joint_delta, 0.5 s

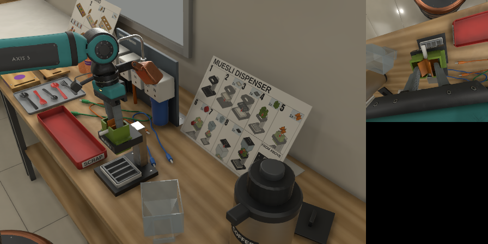R joints 5 -13 107 -9 84 -12, 530 -78 212, 2 -15 -99, -13 98 -16, 36. Base. Camera 245 -946 835, 42 71 -57, 86 -51 0

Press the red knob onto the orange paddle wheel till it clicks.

R485498452503542508500 B500500500
